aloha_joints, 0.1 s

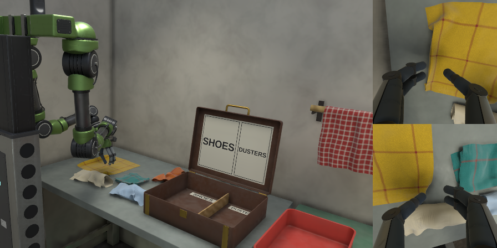R joints -31 -2 103 23 -82 120, 415 -5 867, 8 -19 -98, -1 -98 18, 34, tips 0 -26 146, 12 25 147, -12 26 146. L joints 2 3 100 30 -97 91, 505 203 879, 11 18 -98, 1 -98 -18, 33, tips 0 26 146, 12 -25 146, -12 -25 146. Torso joints 704. Base. Camera -783 -1378 1532, 80 56 -23, 58 -81 5
[0.029, 0.050, 1.741, 0.526, -1.689, 1.591, 0.27, 0.000, 0.026, 0.146, 0.012, -0.025, 0.146, -0.012, -0.025, 0.146, -0.537, -0.039, 1.805, 0.400, -1.436, 2.097, 0.27, 0.000, -0.026, 0.146, 0.012, 0.025, 0.147, -0.012, 0.026, 0.146, 0.704, 0.000, 0.000, 0.000]

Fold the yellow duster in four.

[0.009, 0.117, 1.682, 0.575, -1.644, 1.589, 0.26, 0.000, 0.026, 0.146, 0.012, -0.025, 0.146, -0.012, -0.025, 0.146, -0.577, -0.025, 1.805, 0.419, -1.382, 2.113, 0.27, 0.000, -0.026, 0.146, 0.012, 0.026, 0.147, -0.012, 0.026, 0.146, 0.704, 0.000, 0.000, 0.000]
